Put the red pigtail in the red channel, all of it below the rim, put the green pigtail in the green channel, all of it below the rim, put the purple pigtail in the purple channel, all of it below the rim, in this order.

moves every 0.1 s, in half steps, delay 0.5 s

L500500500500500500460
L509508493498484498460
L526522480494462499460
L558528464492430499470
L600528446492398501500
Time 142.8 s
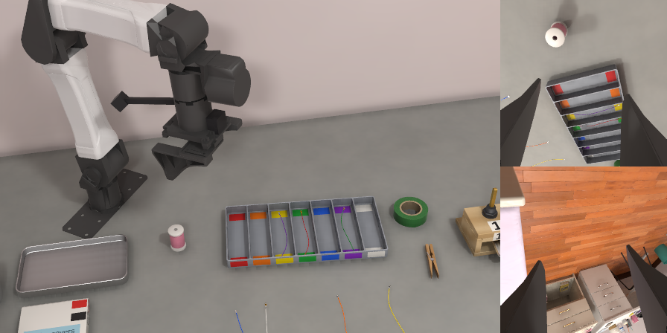C539 R404698340554582478579460546075 L459688482499600499546501589075

L630532434494378503500
L653528424496366503500
L659530424496362501500
L652534431496360503500
L647540435497360506500
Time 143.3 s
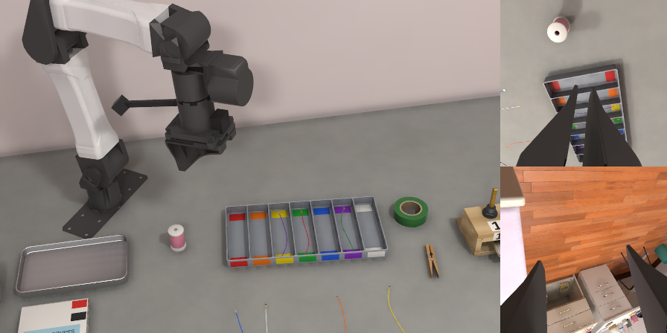C539 R404698340554582478579460546075 L461689481498600499531502595012

L645542440497360506500
L643546442497362506500
L642554446497364508500
L623572455499374510500
L596596467502388514500
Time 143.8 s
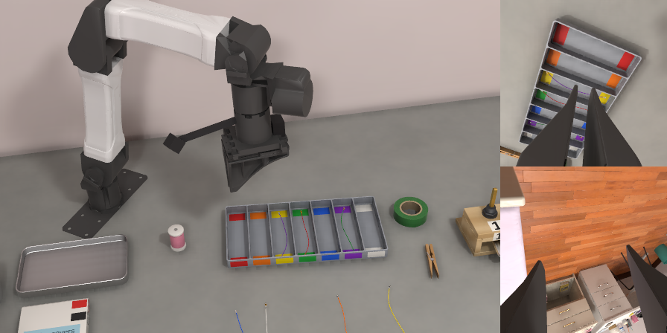C539 R404698340554582478579460546075 L482694471497600497473502596012

L568606479502410514500
L541600486502434514500
L523586493
L510570497501472508500
L506554497
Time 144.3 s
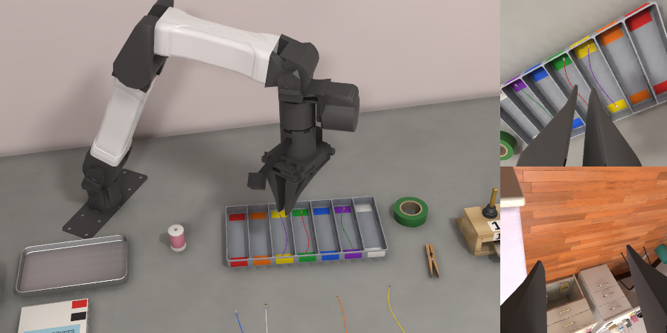C539 R404698340554582478579460546075 L503702463495600495419499559012

L506538497499488504500
hold
hold
L502522500498496502500
L509520507499500496500
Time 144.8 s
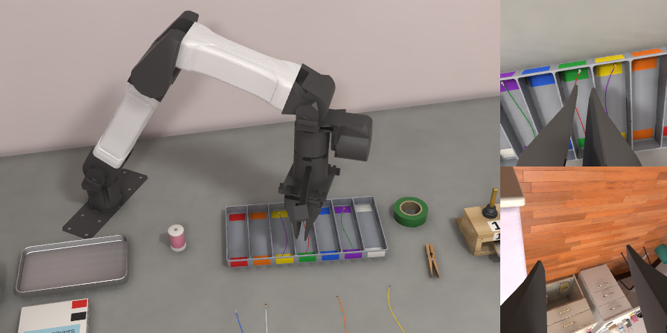C539 R404698340554582478579460546075 L508715462491599495405493532012

L514522514499504490500
L516522516498506486500
L514526512500506484500
L505546503501504492500
L495564491504502497500
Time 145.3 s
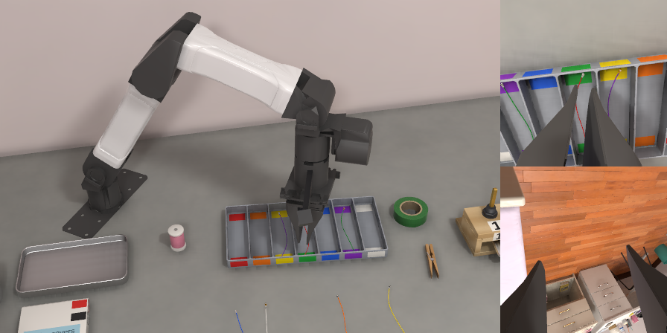C539 R404698340554582478579460546075 L509716461492599495405494529012

L494562489504500501500
L495554491
L497546490
hold
hold
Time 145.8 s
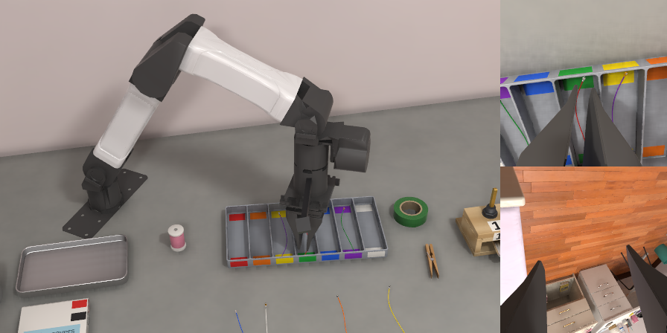C539 R404698340554582478579460546075 L509722463493600495405495531012

L495532497503500504494
hold
hold
L496532499503500504497
hold
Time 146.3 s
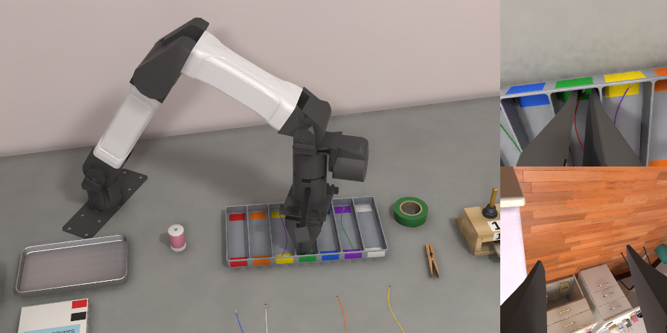C539 R404698340554582478579460546075 L508726462494600495405495531012

L494532499503500504504
L494524501
L494484503502500500500
L495440507500502498500
L491406511496502501500
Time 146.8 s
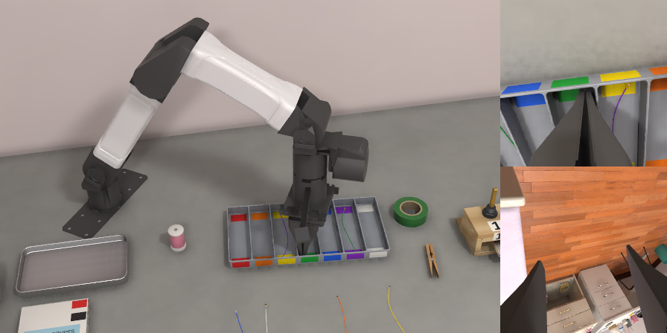C539 R404698340554582478579460546075 L508726461494600495405496531001

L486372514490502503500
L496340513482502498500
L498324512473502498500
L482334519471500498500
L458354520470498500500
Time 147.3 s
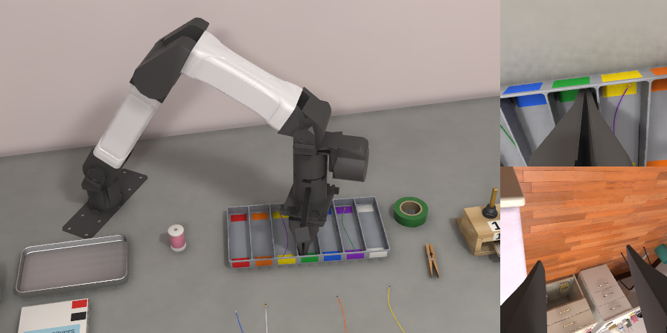C539 R404698340554582478579460546075 L508726462494600495405495531002

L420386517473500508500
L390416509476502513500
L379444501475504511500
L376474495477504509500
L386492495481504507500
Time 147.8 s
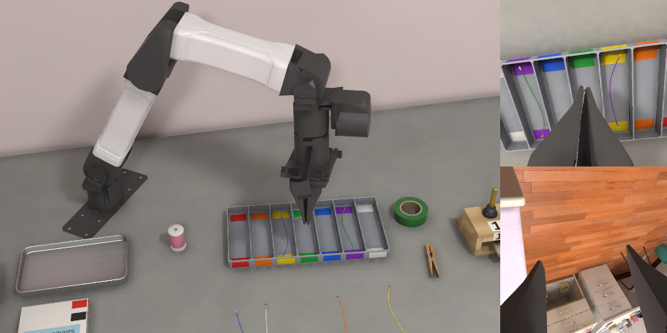C539 R404698340554582478579460546075 L510705464496599487405500530002

L403498497482502502500
L425504494486500498500
L444512492487498496500
L462516491
L476516489492498497500
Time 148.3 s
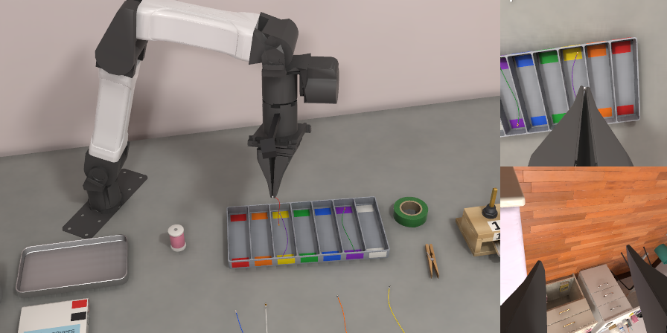C539 R404698340554582478579460546075 L494694466491597476405499530002

L490510489
hold
hold
hold
L501494494
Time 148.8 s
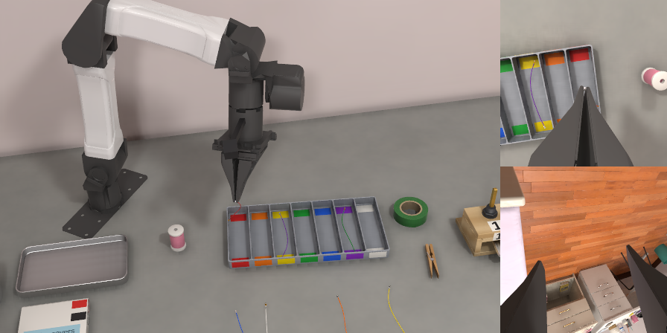C539 R404698340554582478579460546075 L480697466488595471405497531002

hold
hold
hold
hold
hold
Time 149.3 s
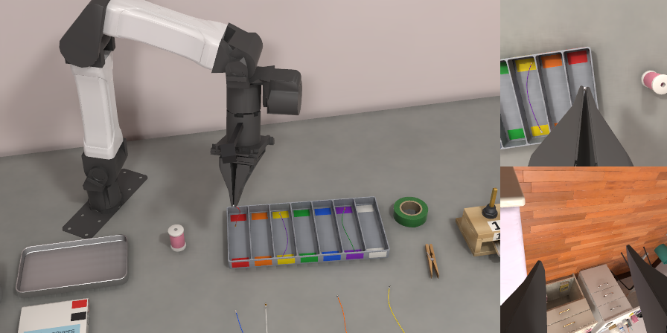C539 R404698340554582478579460546075 L480698465488595470405498531002

hold
hold
hold
hold
hold
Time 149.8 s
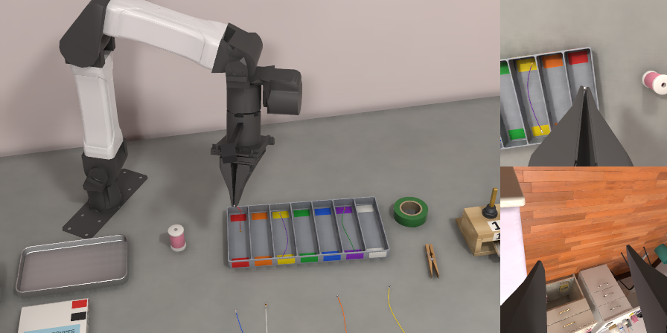C539 R404698340554582478579460546075 L480698465489595470405498530002

hold
hold
hold
hold
hold
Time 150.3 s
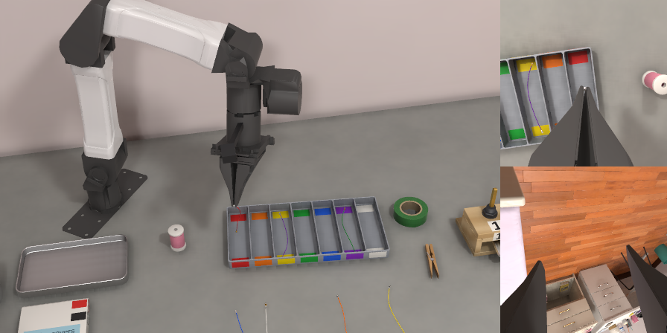C539 R404698340554582478579460546075 L480698465489595470405498530002

hold
hold
hold
hold
hold
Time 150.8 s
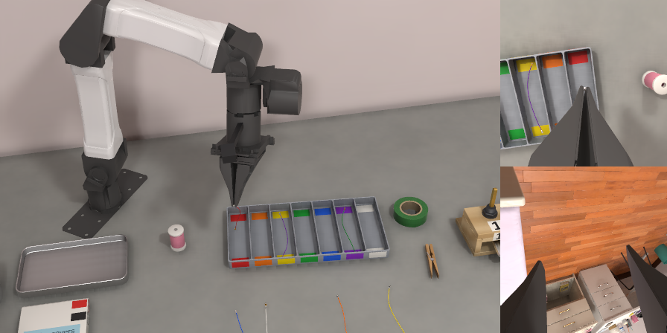C539 R404698340554582478579460546075 L480698465489595470405498530002

hold
hold
hold
hold
hold
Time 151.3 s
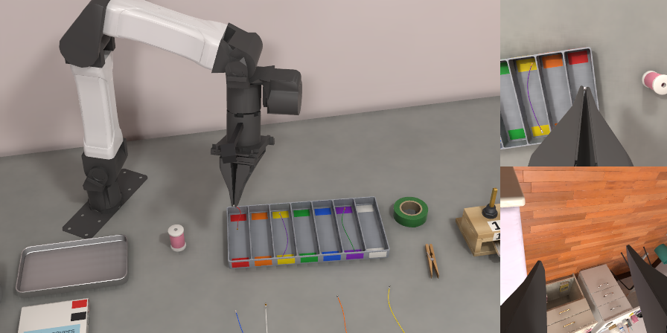C539 R404698340554582478579460546075 L480698465489595470405498530002

hold
hold
L491496511498502498500
L484498528498504500500
L482502545500504502500
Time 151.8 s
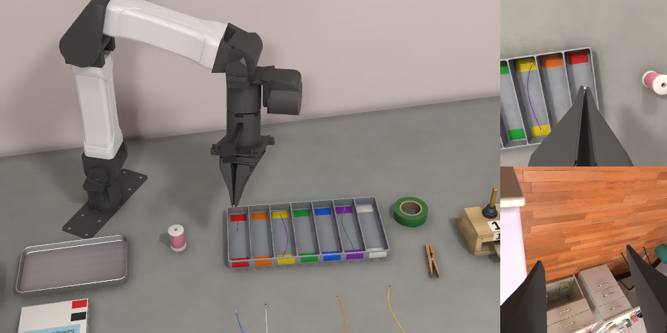C539 R404698340554582478579460546075 L480698465489595470405498530002

L486504556
L494512557504502497500
L503520548509500493500
L507538519515498494500
L511554488521496493500
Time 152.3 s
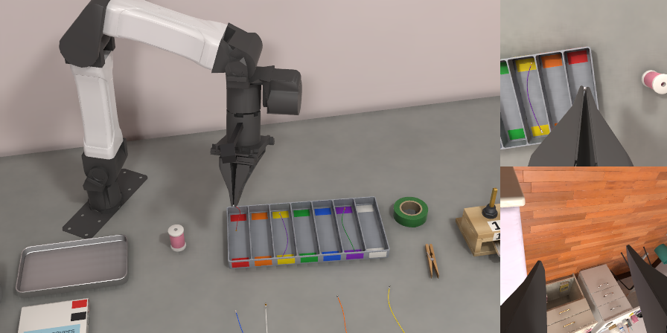C539 R404698340554582478579460546075 L480698466489595470405498531002

L515570464527494492500
L517582447529494492500
L512592444531496492500
L512600452529496492500
L509602460527496492500
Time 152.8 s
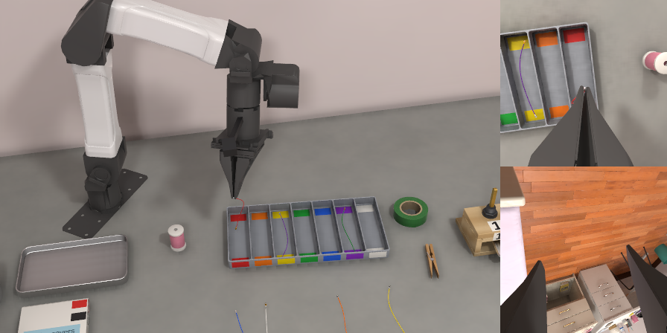C539 R404698340554582478579460546075 L480702473488596473405497530002

L506596469524496495500
L505584479518496496500
L504574487
L503562495508496499500
L500550500
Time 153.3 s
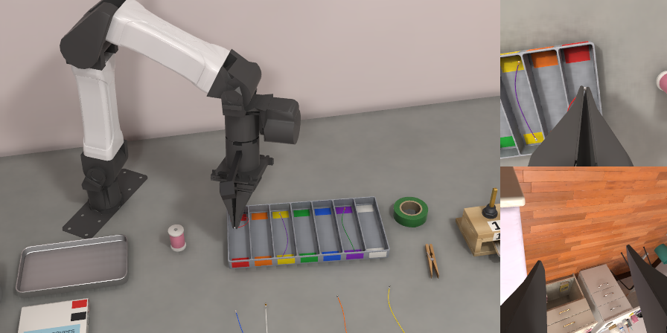C539 R404698340554582478579460546075 L480712465490598485405495531002

L498538500
L500528500504500499500
hold
hold
hold
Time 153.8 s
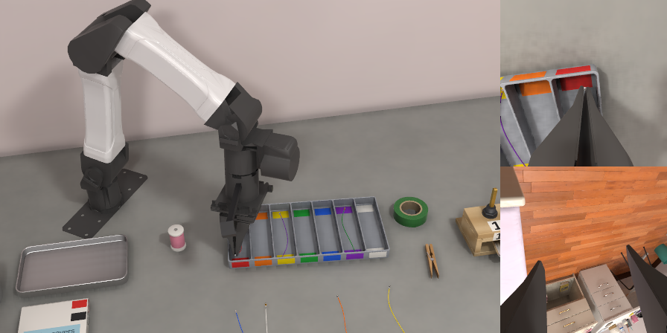C539 R404698340554582478579460546075 L479723462491599493405494530002

hold
L496514501
hold
L496514501502500502510
hold
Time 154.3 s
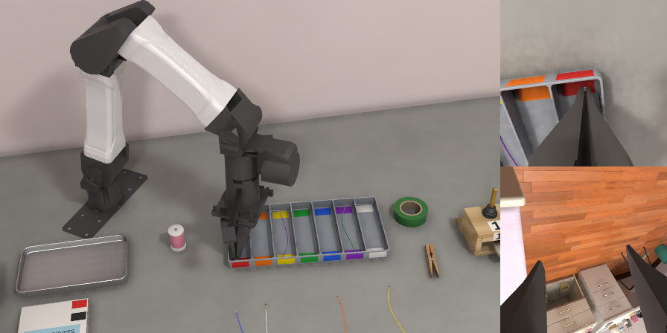C539 R404698340554582478579460546075 L480726462492599493405495530002

hold
hold
L494508501
L496480501
L498450502502500500500
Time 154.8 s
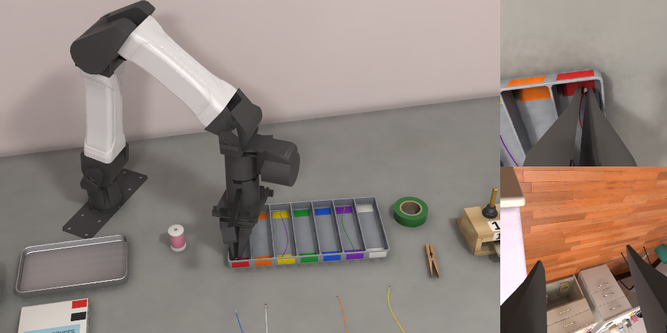C539 R404698340554582478579460546075 L480726462492599493405495530012

L499432504
L505416505502498498500
L521400507501488494500
L536398513503478495500
L567428517506470501500
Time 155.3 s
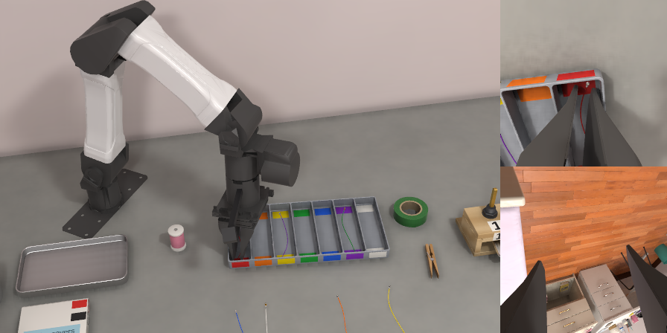C539 R404698340554582478579460546075 L480726462492599493405495530012

L600462521509462507500
L626490521510458511500
L638518519510456515500
L638528517510458515500
L638520517510458511500
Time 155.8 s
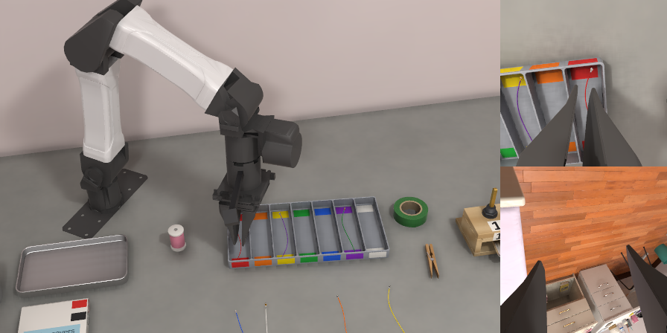C539 R404698340554582478579460546075 L483713461494600492404496526012

L641512515507460505500
L641512513506462501500
L623520513504466499500
L597528515504470499500
L565538515
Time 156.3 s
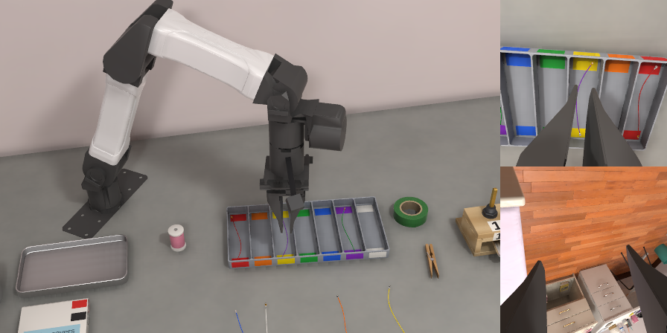C539 R404698340554582478579460546075 L506711463493600494400494506012

L538546515505484507500
L524548513
L517544510
hold
hold
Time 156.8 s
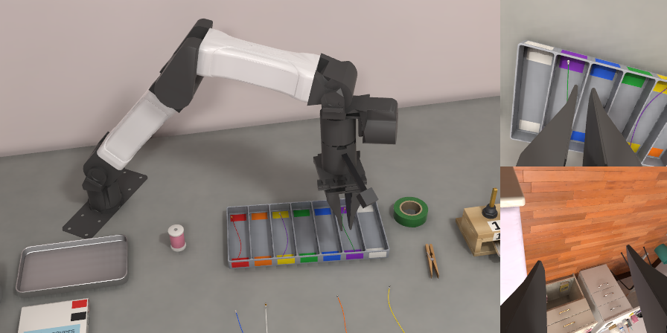C539 R404698340554582478579460546075 L528711463499600493400498491012

hold
hold
L512506502501496494500
L516504496500494488500
L515514490
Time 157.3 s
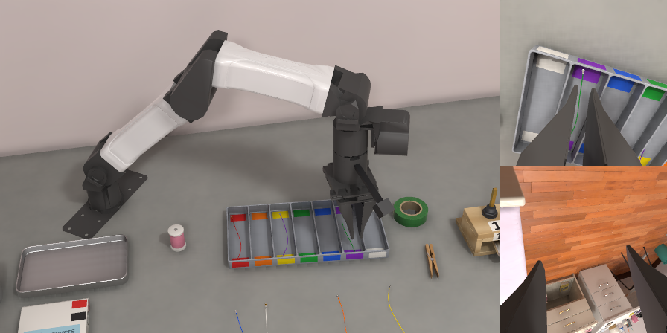C539 R404698340554582478579460546075 L532717463497600494401496487012

L508528485501496490500
L500550488502496498500
L496564488504498501500
L496560488504500501500
L497554490
hold
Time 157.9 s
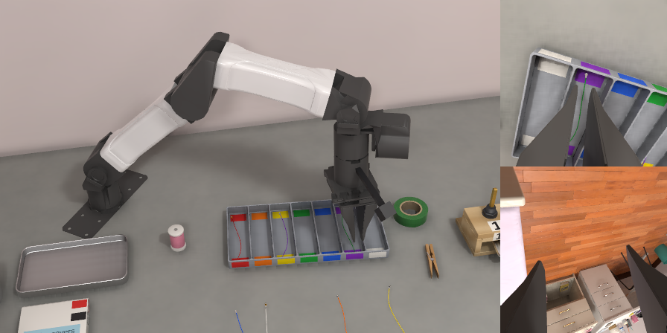C539 R404698340554582478579460546075 L532720463497600494401497486012

hold
L497536496503498504500
hold
hold
L498536498503498504493
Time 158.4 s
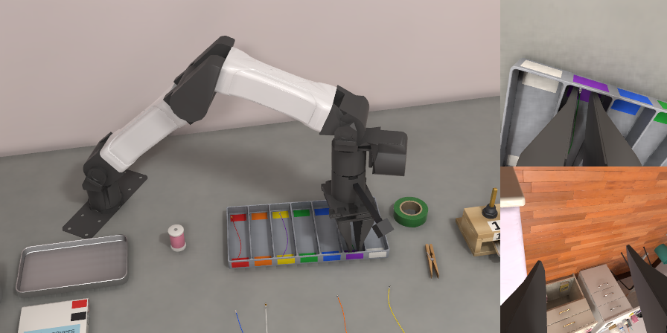C539 R404698340554582478579460546075 L531726462497600495401496485012

hold
L496536499
hold
L496530499503500504500
L495494505
L493450509500502500500
L496408513494502497500
L496366515485504494500
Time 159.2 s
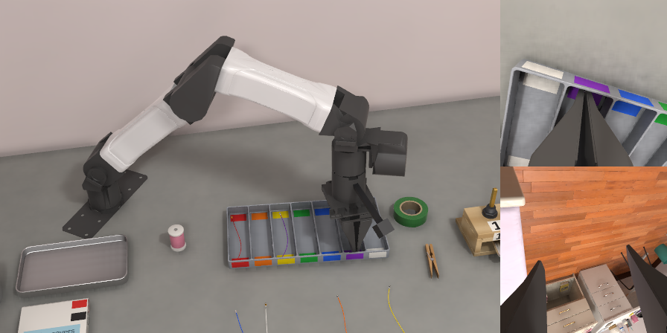C539 R404698340554582478579460546075 L531726461497600494401496485002

L492342513474504489500
L484328518468502486500
L471328522464502485500
L459340522464502485500
L441372512466504490500
L422412507471506496500
L411450502476508499500
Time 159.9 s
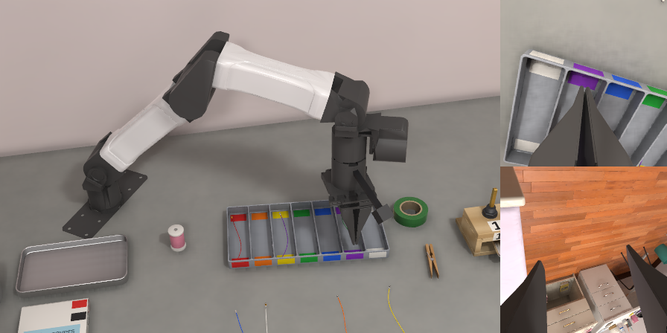C539 R404698340554582478579460546075 L531714463498599489401497485002

L411478500477508497500
L423496500481506495500
L442504502485504492500
L464506501489502491500
L484506500
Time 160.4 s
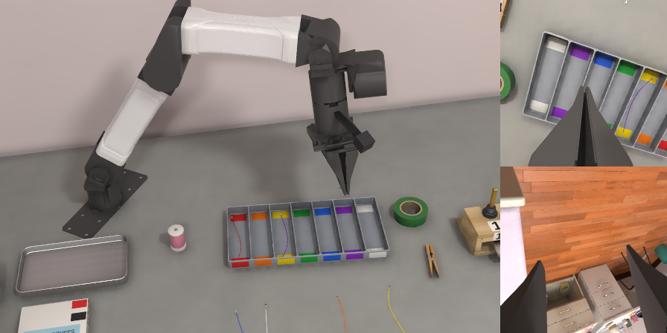C539 R404698340554582478579460546075 L525695467506597475401502485002

hold
L504498499
hold
hold
hold
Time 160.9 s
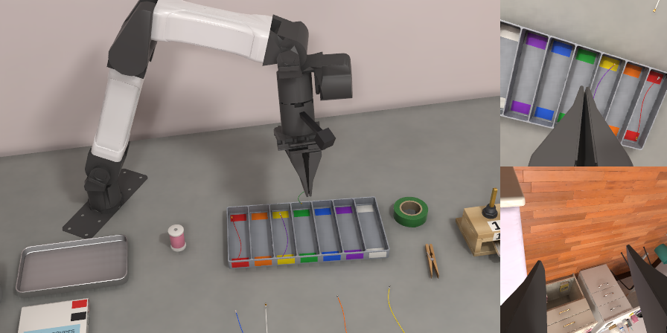C539 R404698340554582478579460546075 L511697468501595469401497487002

hold
hold
hold
hold
hold
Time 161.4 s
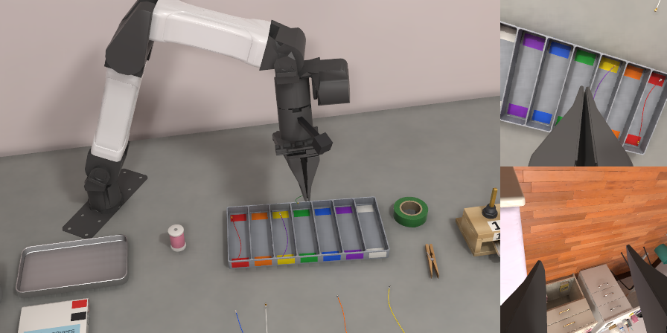C539 R404698340554582478579460546075 L511699467502595468401498487002

hold
hold
hold
hold
hold
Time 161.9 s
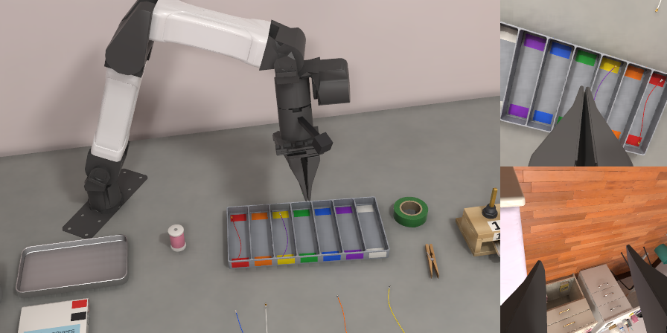C539 R404698340554582478579460546075 L511699467502595468401498487002

hold
hold
hold
hold
hold
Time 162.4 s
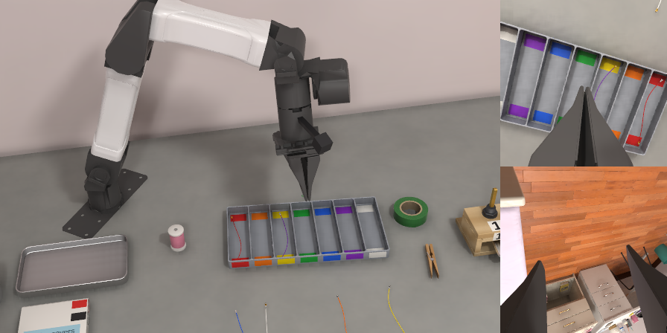C539 R404698340554582478579460546075 L511699467502595468401498487002

hold
hold
hold
hold
hold
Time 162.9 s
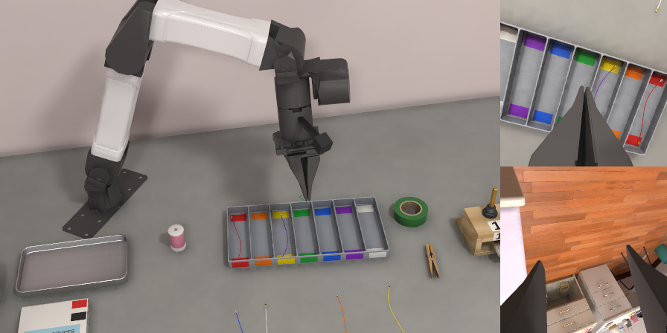C539 R404698340554582478579460546075 L511699467502595468401498487002

hold
hold
hold
L497494490497498494500
L495504480499498494500
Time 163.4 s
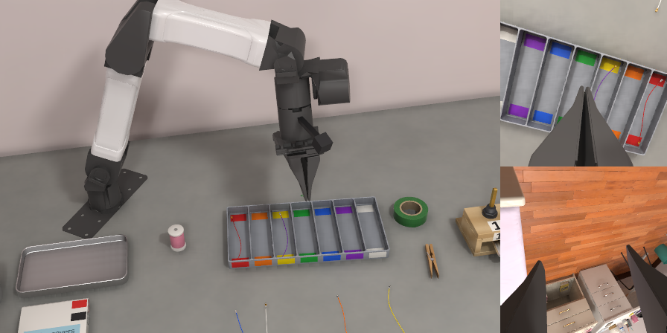C539 R404698340554582478579460546075 L511699467502595468401498487002

L492514475501498494500
L494528475
L501556478503498495500
L508586485504496499500
L516604488
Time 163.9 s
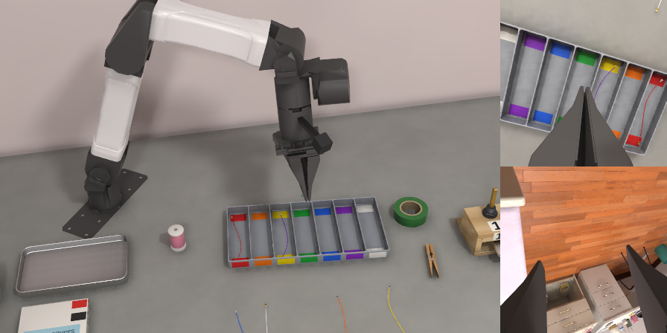C539 R404698340554582478579460546075 L511699467502595468401498487002

L522614485504496499500
L522618481504498501500
L517612477
L511592480504500501500
L506574485
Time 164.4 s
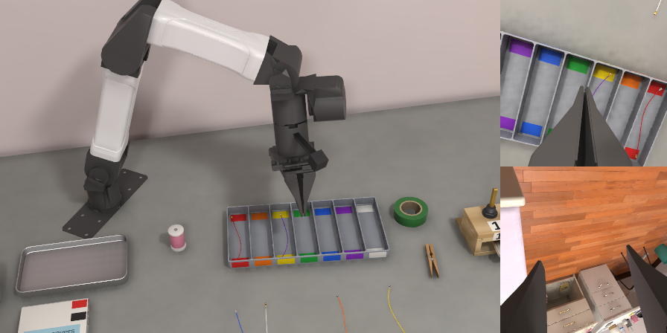C539 R404698340554582478579460546075 L509706464501595468401497487002

L503558490
L499550494502498502500
L497542496
L497534496
hold
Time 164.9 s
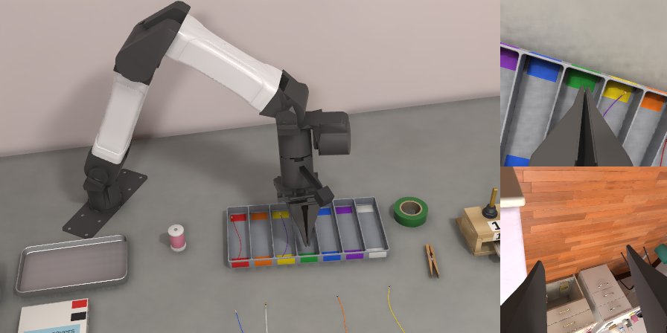C539 R404698340554582478579460546075 L510722461499595469401495487002

hold
hold
hold
L492522499503500504510
hold
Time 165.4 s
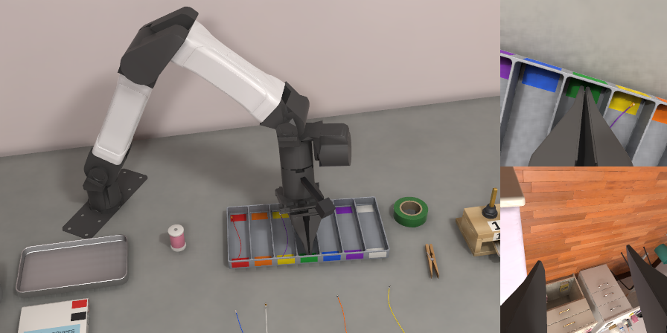C539 R404698340554582478579460546075 L511726461500595469401496486002

hold
hold
L495504497
L499470496502500500500
L497450496504506499500
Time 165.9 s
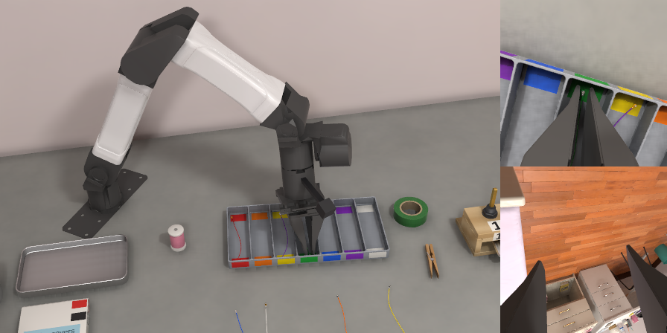C539 R404698340554582478579460546075 L511726461501595469401496486012

L486446500511518505500
L482442502517530504500
L480436505524544501500
L471430508528552498500
L461422509531556492500
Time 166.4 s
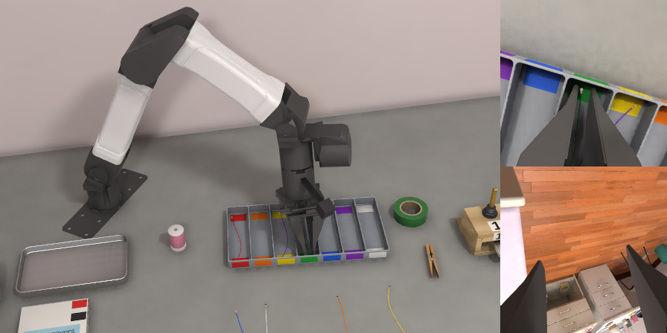C539 R404698340554582478579460546075 L511726461500595469401496486012

L447432511531556490500
L425460514531554492500
L421490515528550496500
L435524511524544501500
L447554511521536507500
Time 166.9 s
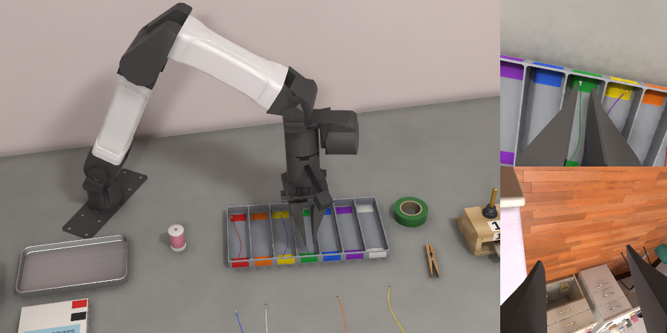C539 R404698340554582478579460546075 L511717460498597476400498500012

L463564511
L477556509513516506500
hold
hold
L496524501504506501500
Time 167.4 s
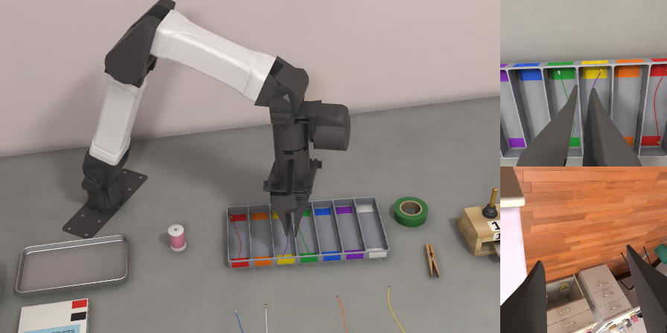C539 R404698340554582478579460546075 L501713461496600491404499527012

hold
hold
L502530498502502502500
L505542495502500500500
L505554493502498502500
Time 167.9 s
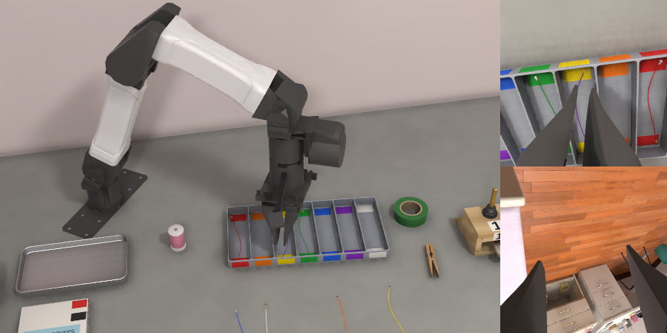C539 R404698340554582478579460546075 L499718462494600496405496531012

L503562492502496502500
L499562490
L497556490
L495548493502498502500
L495542495503498504500
hold
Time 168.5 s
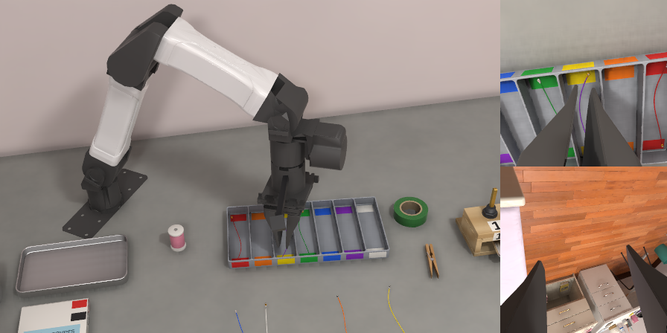C539 R404698340554582478579460546075 L500720462495600495405496532012

hold
hold
L496524499503500504494
hold
hold
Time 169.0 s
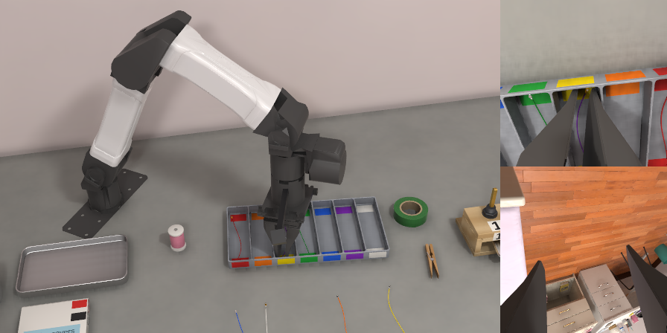C539 R404698340554582478579460546075 L499726461494600496405496530012

L496524499502500502497
hold
L496524499502500502504
L496518499
L499482504500502500500
